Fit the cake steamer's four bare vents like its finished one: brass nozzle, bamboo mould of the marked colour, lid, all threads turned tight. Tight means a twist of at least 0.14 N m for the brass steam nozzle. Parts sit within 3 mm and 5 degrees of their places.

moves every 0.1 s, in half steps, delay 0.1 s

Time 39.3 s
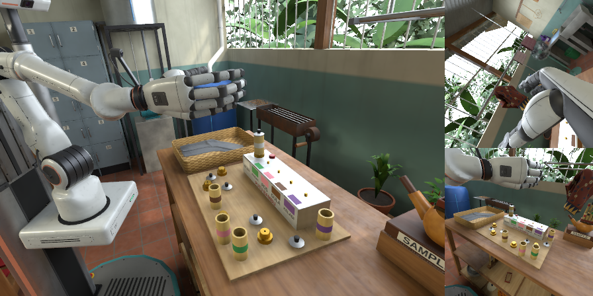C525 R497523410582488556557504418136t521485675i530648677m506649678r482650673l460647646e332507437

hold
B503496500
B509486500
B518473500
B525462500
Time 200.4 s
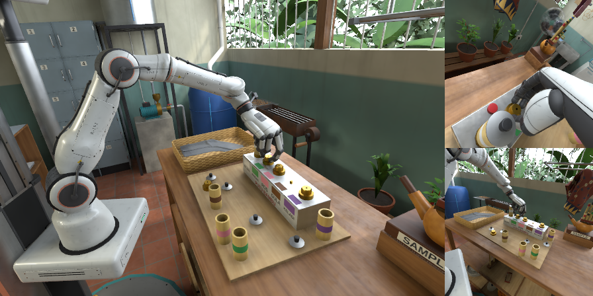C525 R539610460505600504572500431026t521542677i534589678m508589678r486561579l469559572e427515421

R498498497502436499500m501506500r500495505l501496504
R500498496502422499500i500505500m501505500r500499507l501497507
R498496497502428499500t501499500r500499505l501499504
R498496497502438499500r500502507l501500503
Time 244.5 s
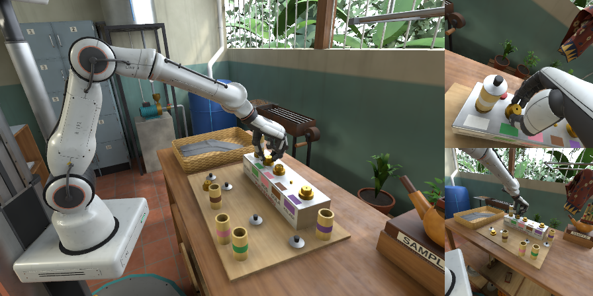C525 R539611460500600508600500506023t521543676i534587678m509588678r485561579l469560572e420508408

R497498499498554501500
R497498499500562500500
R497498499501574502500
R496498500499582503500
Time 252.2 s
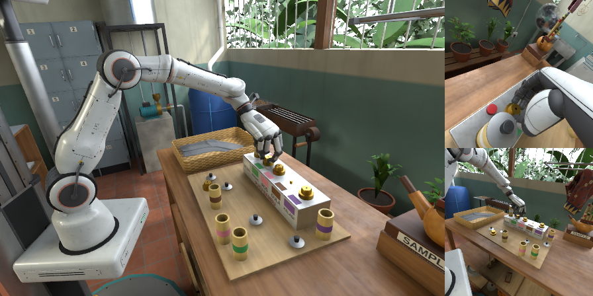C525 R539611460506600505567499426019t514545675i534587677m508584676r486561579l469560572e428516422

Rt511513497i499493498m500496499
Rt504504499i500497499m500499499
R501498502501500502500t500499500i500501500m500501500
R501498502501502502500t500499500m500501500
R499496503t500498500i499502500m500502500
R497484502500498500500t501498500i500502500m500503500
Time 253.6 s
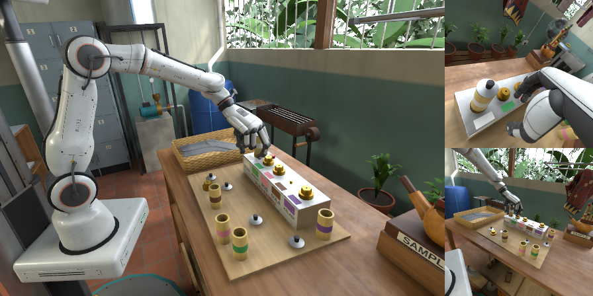C525 R520605459504600503582498443061t520525676i534607678m509608677r486557591l470555582e411505411

R396528490498458504500
R393530489498456504500
R393532489498456504500
R396532490498462505500
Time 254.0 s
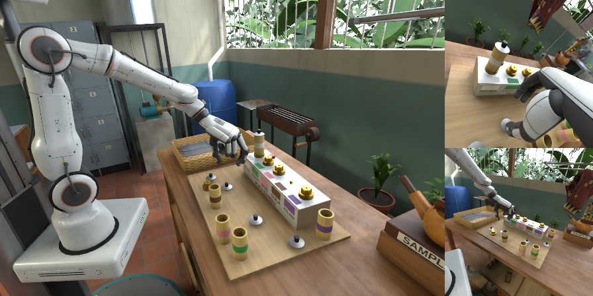C525 R497611457503600501596497472062t521524677i534607678m509608677r486557593l469555584e394500399

R410532491498470505500
R440532495500480504500
R466532496500490504500
R487520498
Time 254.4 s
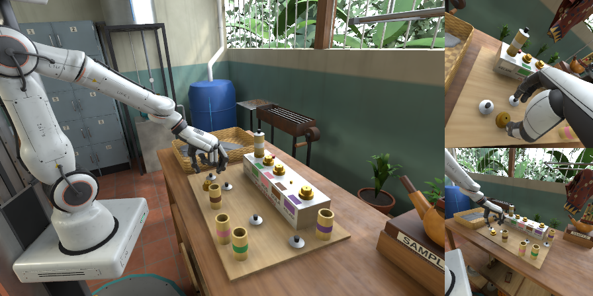C525 R478619456501600500600499496062t521524677i534607678m509608677r486557593l469555584e383500388

hold
R502498499500500500500
hold
hold
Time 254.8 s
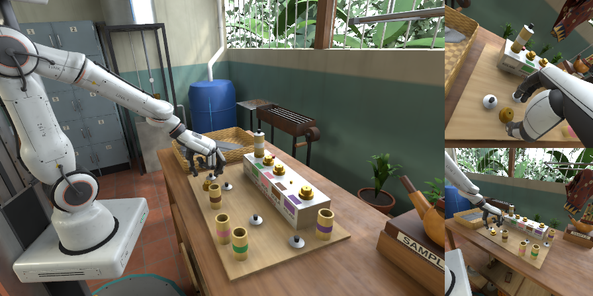C525 R476621456500600500600500497062t521524677i534607678m509608677r486557593l469555584e383500389

hold
hold
R501500497
R502500496
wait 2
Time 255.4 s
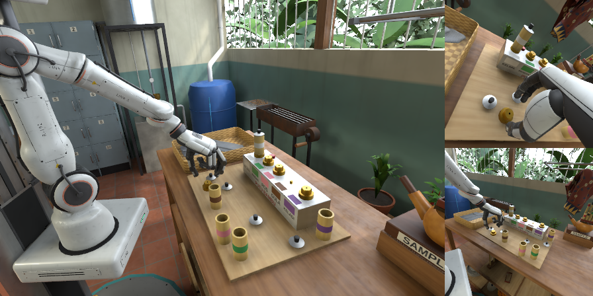C525 R476621455500600500600500497062t521524677i534607678m509608677r486557593l469555584e383500389

hold
R499506498t501506500i500496501m500496501
R499516498
R499528498t500506499i500496500m500495500
R499536498501500502500t500505500i500494500m500494500
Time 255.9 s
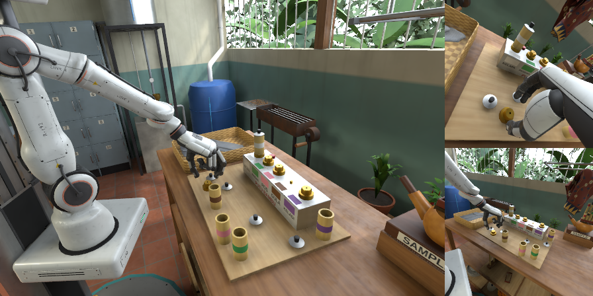C525 R476623455500600500600500497055t521529677i534605678m509605678r486557593l469555584e384500390

R501536497t500504500i500494500m500494500
R501528497t500503500i500495500m500495500
R499520498t500504500i500494500m500494500
R499514498t500504500i500494500m500495500
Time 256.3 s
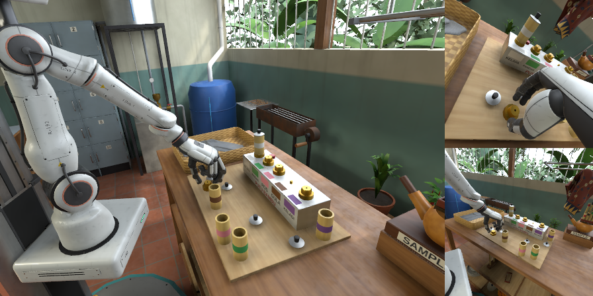C525 R477631455499600500600501497043t522534677i534598678m508599678r486557593l469555584e388500394

Rt500504500i500494500m500495500
Rt500505500i500494500m500494500
R499498498t500505500i500494500m501495500
Rt500505500i500494500m501499500
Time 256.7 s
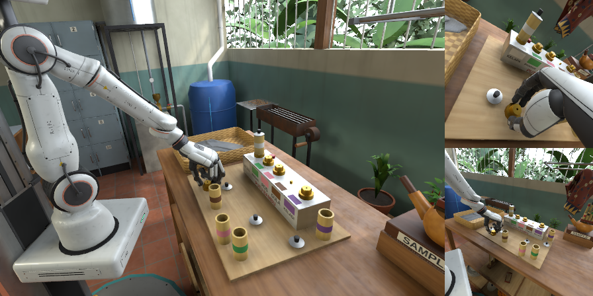C525 R477633455500600500600501497030t522539677i534590678m508591678r486557593l469555584e389500395

Rt499500500i500494500
Rt500501499i500498499m500498499
Rt500507498i499497498m499495498r500500499
Rt501513497i499496498m499493498r500500496l501501496
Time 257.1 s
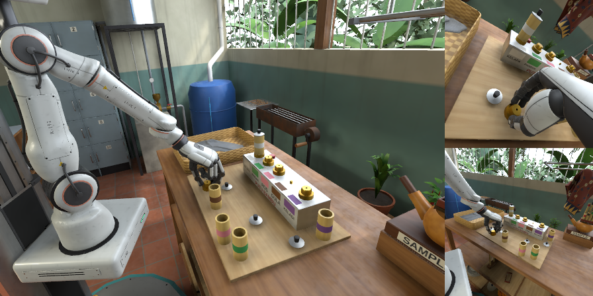C525 R476633455500600500600500497028t521539677i534586679m509591678r486557593l469555584e389500395

Ri499495499
Rr500500496
Rr500500496l501501497
Rr500500496l501501497
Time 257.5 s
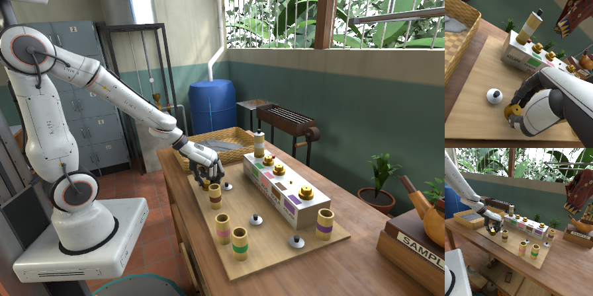C525 R476633455500600500600500497025t521541677i534585678m509590678r486557589l470556580e389500395

Rt501512497r500501496l501501497
Rr500501496l500501497
R502498499t501513497r500501496l500501497
R505482497500498500500i499495498m500493497r499501496l500501497
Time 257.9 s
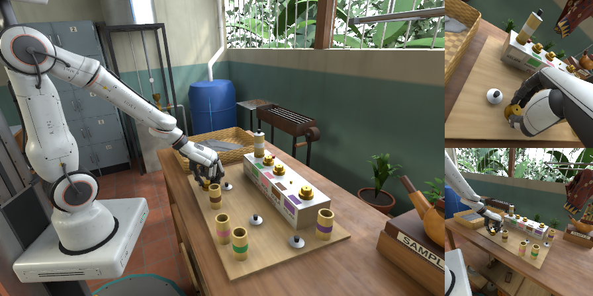C525 R476633455500600500600500497025t521541676i534585678m509590678r486557585l470558577e389500395

R512466493500492500500t501513497i499494498l500501497
R527454487500482500500t502513497i498491497m500495498r499502498
R542452481500474500500t502514496i498490497
R547460478500472500500t502515496r500502499l500500499
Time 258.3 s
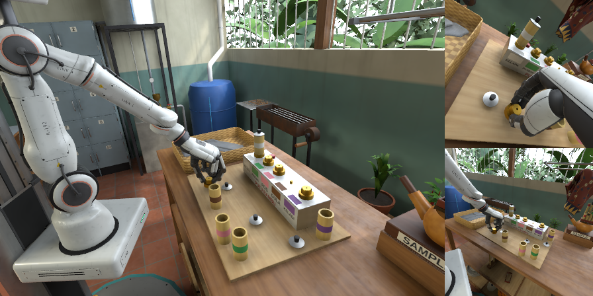C525 R479627454500600500600500504023t521543676i534586678m509587677r486558581l469559573e386500392

R545472477502474499500r500502499
R539478480502476499500m500495498
R533482481500478500500
R532484484499478498500
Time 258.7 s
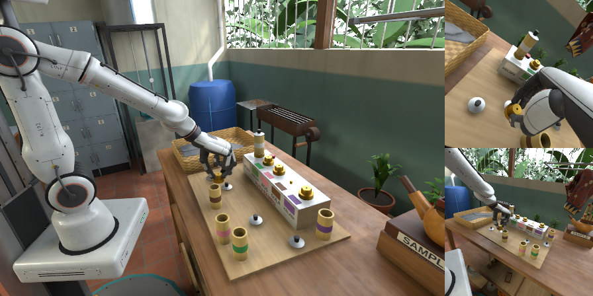C525 R489621450499600500597501524022t521543676i534586678m509587677r486561579l469559572e385500391

R531486485501480497500
R526486485501482497500
R526488485500480500500
R529488486500480500500
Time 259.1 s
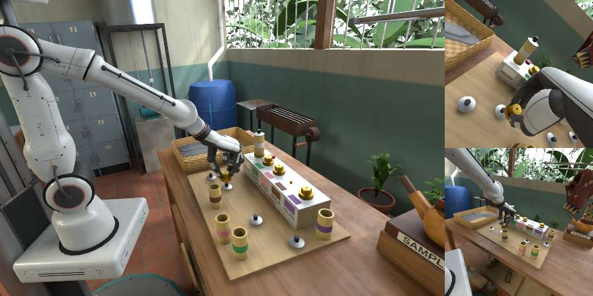C525 R496618447500600500592500539022t521543676i534586678m509587677r486561579l469559572e387500393

R531486485500478500500
R531484482500476500500
R538482481502472499500
R544482480502466499500
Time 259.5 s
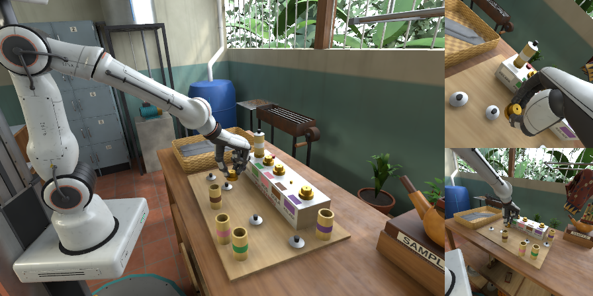C525 R503615444499600500584501554022t521543676i534586678m509587677r486561579l469559572e393500394

R551478476501460497500
R564474471499452498500t503514497
R571470467500446500500
R574470465500444500500
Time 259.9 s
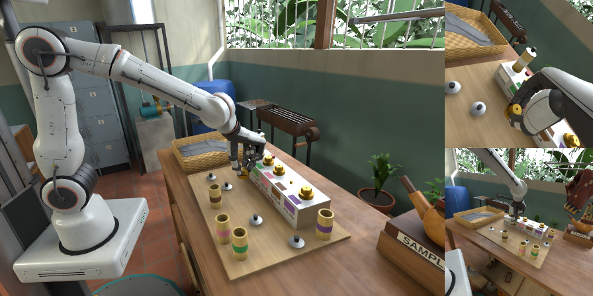C525 R514611439500600500564500576022t521543676i534586678m509587677r486561579l469559572e405502395

R571472467500448500500
R563476469501454502500
R559476471501456502500
R558476472500460500500
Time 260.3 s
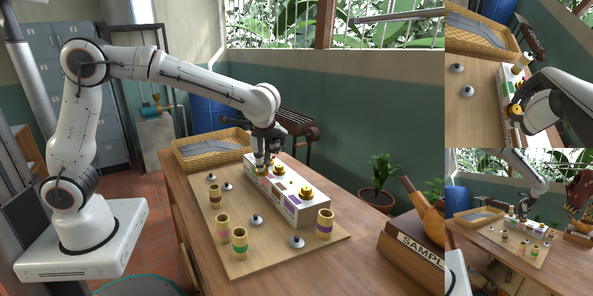C525 R530605432500600500529500596022t522543677i534587678m509587677r486561579l469559572e427509394

R554478474500466500500
R551480476500470500500
R549486477500474500500
R545496479500478500500
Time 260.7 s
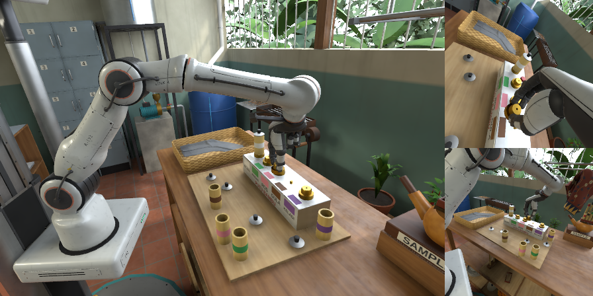C525 R543601426500600500501500600022t522543677i534587678m509587677r486561579l469559572e445522393

R540506482500482500500
R525518488500488500500
R512522493
R503512498499498498500
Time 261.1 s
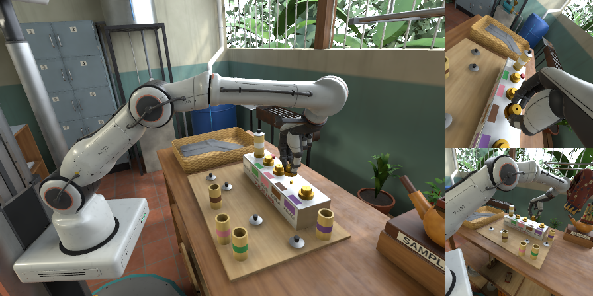C525 R552602423499600500487500599022t522543677i534587678m509587677r486561579l469559572e458535392

R500500500
hold
hold
hold
hold
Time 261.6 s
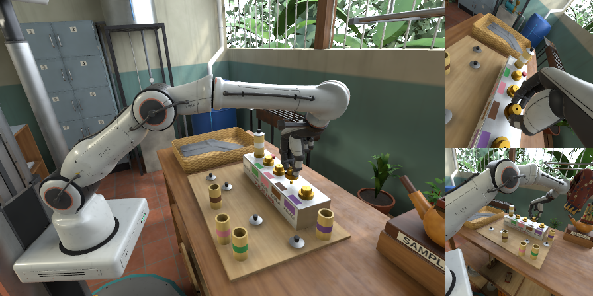C525 R552604423500600500486500599022t522543677i534587678m509587677r486561579l469559572e459536392

R495496498
hold
hold
hold
R498504501
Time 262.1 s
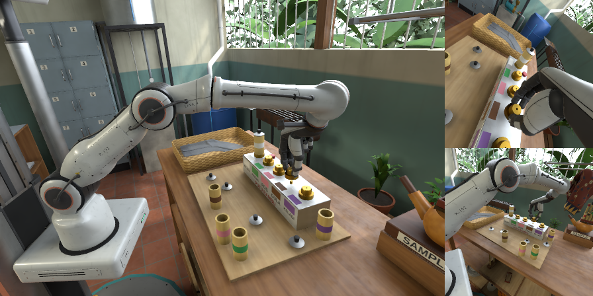C525 R552604423500600500486500599022t522543677i534587678m509587677r486561579l469559572e458536392

R498510501
R497516499
R497520499i498489497m500496499
R499518498500500500500
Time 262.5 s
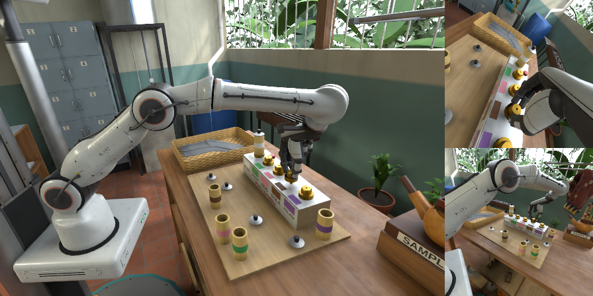C525 R552607423500600500486500599022t522543677i534587678m509587677r486561579l469559572e458536392

R497512499500502500500
R497504499500514500500
R497498499500530500500
R497498499500548500500
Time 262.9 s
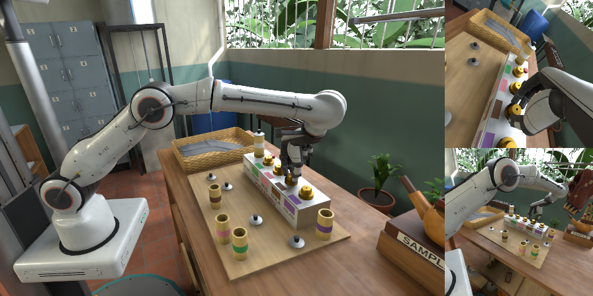C525 R552610423499600500494500600023t521542677i534586678m509586677r486561579l469559572e458535392

R497498499499566498500
R497498499499578498500
R497498499501582497500
R497498499501580497500t504516495m500497499
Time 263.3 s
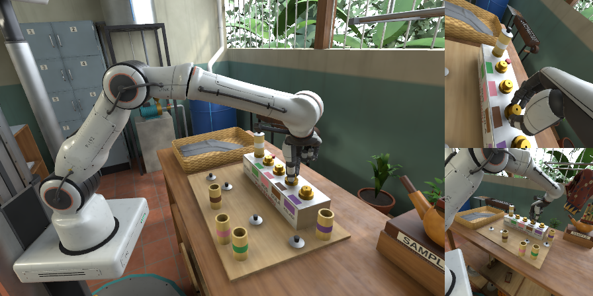C525 R552610423498600500551500586023t521542677i534586678m509586677r486561579l469559572e441518392

R497498499498570497500
R496496500498566497500
R496496500499556498500
R496498500497550499500
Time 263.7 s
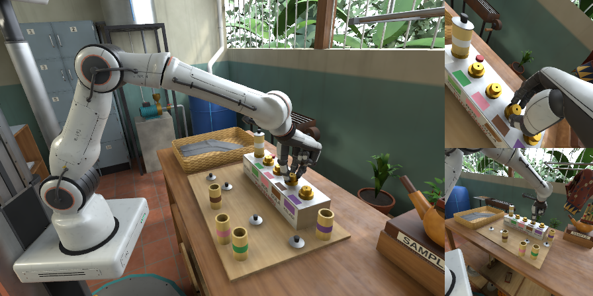C525 R552610423499600501583500556023t522542676i534586679m509586677r486561579l469559572e432512394

R496498500497548499500
R496498500497544499500
R497498502497540499500
R497496502498540501500
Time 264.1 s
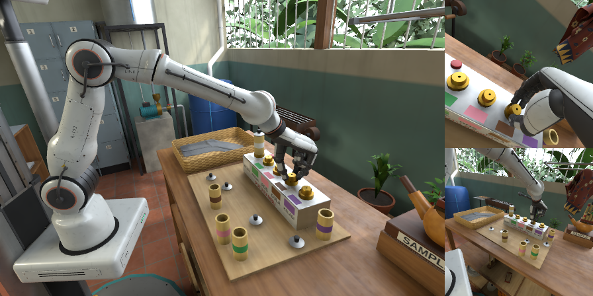C525 R552610423500600501597500524023t522542676i534586679m509587677r486561579l469559572e426509397

R498496501498540501500
R497498502498542501500
R497496502498542501500
R497498502498546501500
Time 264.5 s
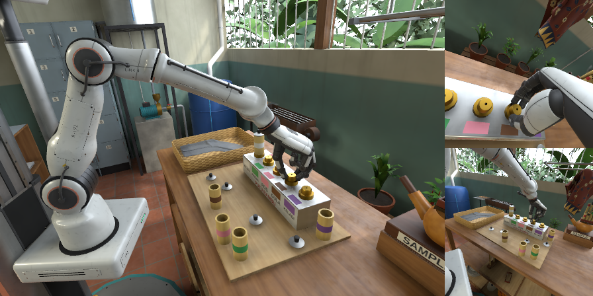C525 R552610423500600501600500494023t521543676i534586679m509587677r486561579l469559572e424508400

R498498501498556501500
R498496501498562501500
R498496501498572501500
R498496501498582501500
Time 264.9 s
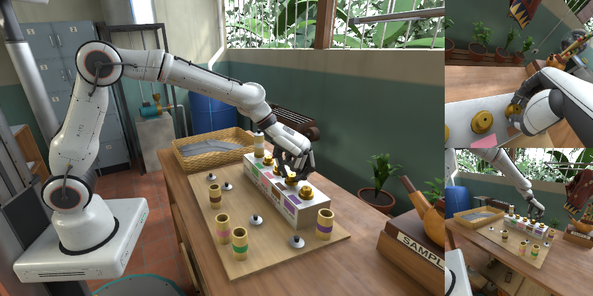C525 R552610423500600501588501452023t522543676i534586679m509587677r486561579l469559572e426510404

R498496501498586501500
R498496501498586501500
R498496501499584503500
R498496501499580503500
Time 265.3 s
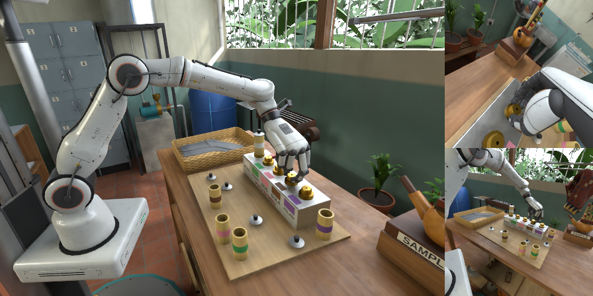C525 R552610423501600500542500409023t522543676i534586679m509587677r486561579l469559572e437518412

R498498501501566502500
R498496501501546502500
R498496501501526502500
R498496501501510502500
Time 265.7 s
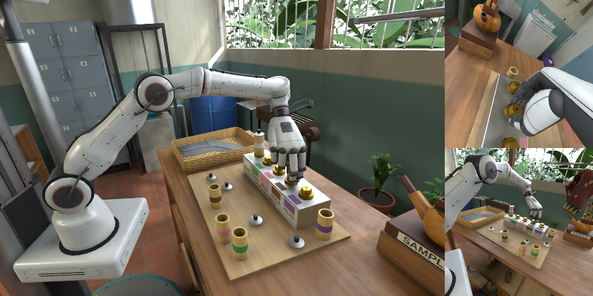C525 R552610423501600500499500400023t522543676i534587679m509587678r486561579l469559572e450532418

Rt504514497i498488496
hold
R498498501t503513497i498489496
Rt501506499i499495499m500498500
Rt500499500i499500500m500501500
R498498501500502500500i500501500
Rt500498500i500502500m500502500
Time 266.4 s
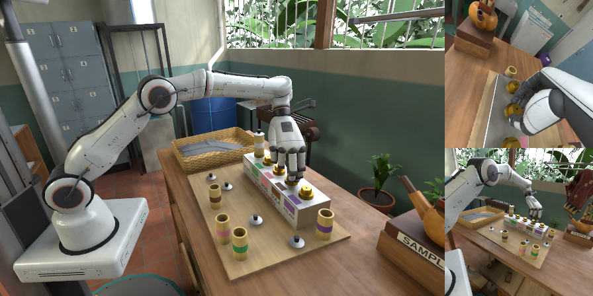C525 R552610423500600500497500400024t522542677i534588679m509588678r486561579l469559572e452534419

R497500499502490499500t500498500i500502500m500502500
R496498498502476499500t500496500i500503500m500504500
R498496497500456500500t500494500i499510499m500508500r500498506l501498505
R499496498500436500500t500496500i499508499m500507500r500498505
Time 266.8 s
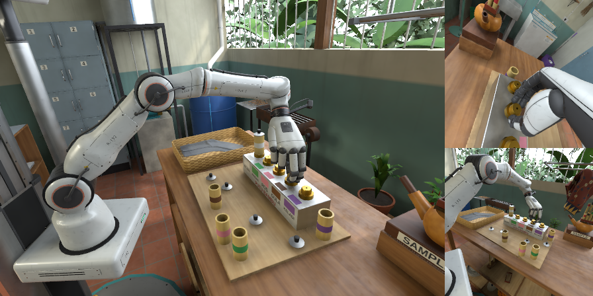C525 R552610423500600500505500400029t522540677i534591679m509591678r486561579l469559572e449531418

R499496498502424499500i500504499r500497510l501497508
R497494499501418497500m500501500r500500506l500499505
R496494498501416497500i500499500r500500505l500500504
R498494497501412497500m500499500r500500503l501500502
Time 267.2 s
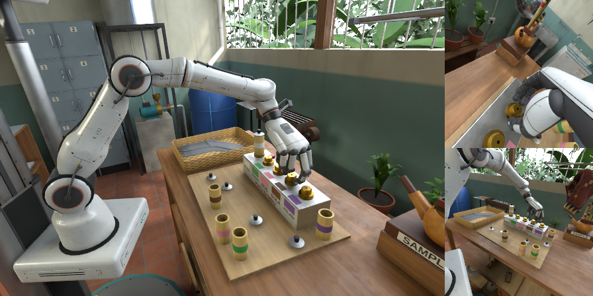C525 R552611423499600500557500418040t522536677i534597678m509598678r486558589l469556580e436518412

R498496497501416497500r500500503l501500502
R498496497502428496500r500499502l501500502
R498496497503438498500r500499502l500500502
R498494497502444499500
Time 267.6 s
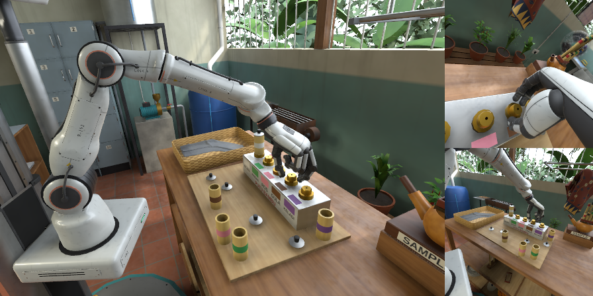C525 R552611423499600500596501471040t522536677i534597678m509597678r486558593l470556583e425509402

R498494497502454499500l501499501
R500494496503458498500
R499496494503460498500
R500498496502460499500
